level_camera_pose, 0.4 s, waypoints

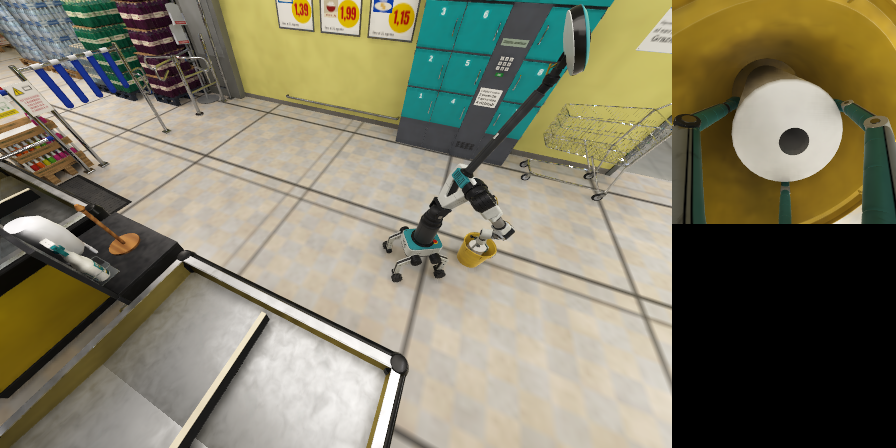R 1331 1788 1188, 24 96 13, 87 -27 42, 137, tips 0 -76 201, 63 39 201, -63 39 201. Base. Camera 1980, 0 77 64, 100 0 0
R833947547524596513587473542137t500500500i500500500m500500500 B500500500

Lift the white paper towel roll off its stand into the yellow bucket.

R833948547524596513587473542122t498529502i446477496m560472494
